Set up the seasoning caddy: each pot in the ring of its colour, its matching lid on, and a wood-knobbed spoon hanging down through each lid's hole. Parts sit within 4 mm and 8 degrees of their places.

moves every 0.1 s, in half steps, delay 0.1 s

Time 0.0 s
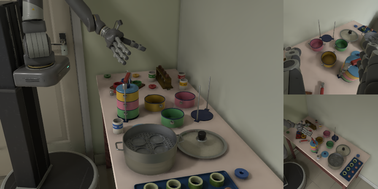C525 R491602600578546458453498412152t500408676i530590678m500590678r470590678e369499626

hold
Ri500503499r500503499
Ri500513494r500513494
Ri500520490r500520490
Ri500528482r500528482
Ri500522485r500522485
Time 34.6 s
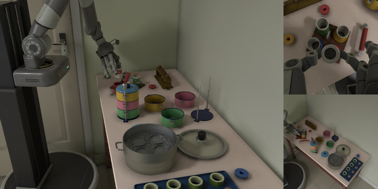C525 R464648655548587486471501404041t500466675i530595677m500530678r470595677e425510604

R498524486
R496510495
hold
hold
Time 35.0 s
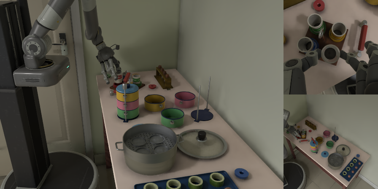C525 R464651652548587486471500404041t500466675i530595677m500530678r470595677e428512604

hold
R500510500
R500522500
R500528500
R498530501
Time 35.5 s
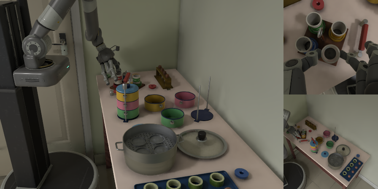C525 R464654653548587486471500404041t500466675i530595677m500530678r470595677e431514606

R500522500
R498512501
hold
R499500498
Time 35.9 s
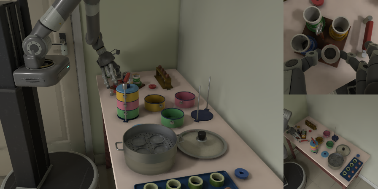C525 R464659653548587486471500404040t500466675i530595677m500530678r470595677e434517607

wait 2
Rt500506499m500491498
Rt500499500m500499500
Rt500498500m500501500
Rt500497500m500503500
R500498500t500497500m500504500
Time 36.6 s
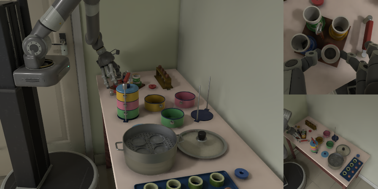C525 R463658653548587486471500404045t500464676i530595677m500532678r470595677e434517607

R500494500t500492500i500508496m500509500r500508496
R500482500t500488500i500517491m500513500r500517491
R501468502t500490500i500521487r500522486e476480484
R507448505498496501500i500519487r500520486e461468472
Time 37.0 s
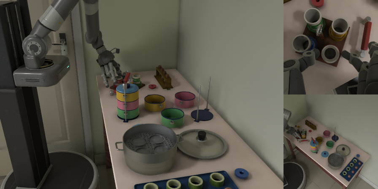C525 R464655653548587486471500404065t500455676i530611669m500543678r470609669e430514605

R515434511500490503500r500512491e449460467
R528434524501478504500i500509492r500509493e457466461
R541444533501468504500i500505496e477482457
R549458537502464506500i500505496
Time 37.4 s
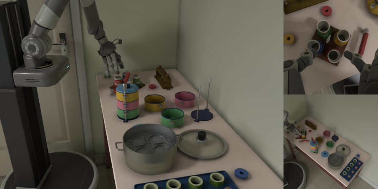C525 R469641658547588493486500401070t500452676i530619662m500546678r470624658e422507597

R551468539501464507500r500501499
R550480541501464507500i500504496
R550490547499464506500
R548500551499464506500
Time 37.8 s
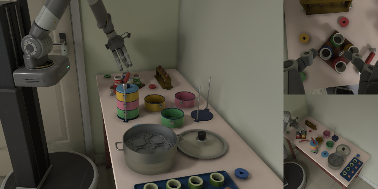C525 R479636666543590504510500401070t500452676i530624658m500546678r470623658e426510591

R547510557499464506500r500502498e568558482
R544522565499464506500
R539534572499464506500
R528550573499464506500
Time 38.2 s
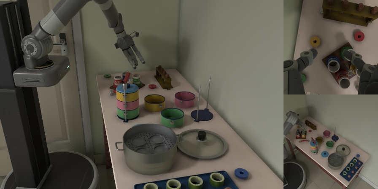C525 R490641682535593515540499408070t500452676i530624657m500546678r470623659e444526589

R515564571500464503500
R502576561500470503500
R491580549500476503500r500503497e544572531
R491564533500486500500e531554521
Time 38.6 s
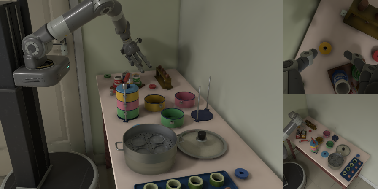C525 R491656696527594521561500420070t500452676i530624657m500546678r470623659e456544596

R496540517500494500500
R498518507
hold
hold
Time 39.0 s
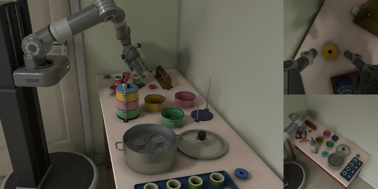C525 R491662698526594521563500422070t500452676i530624657m500546678r470622659e459548599

hold
hold
R500508500t500504500m500496500r500502498
R499516498t500512500m500488500
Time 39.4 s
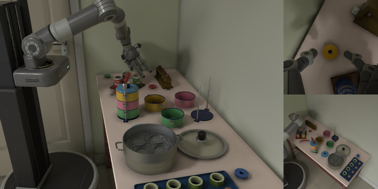C525 R491662698526594521563500422070t500452676i530624657m500546678r470622659e459548599

R499524498m500488500
R499528498t500512500m500488500
R500522500t500502500m500497500
R500514500t500505499i500497503m500492498r500501499
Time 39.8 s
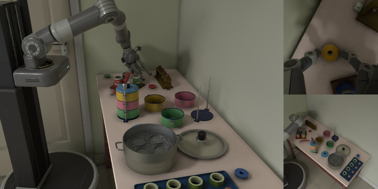C525 R491668698526594521563500422045t500464676i530624657m500533678r470621660e460551600

R500506500t500501500i500501500m500498500r500503497
Rt500505499i500498502m500493498r500502498
Rt500509498i500494505m500488497r500499501
Rt500510498i500491508m500485496r500494504
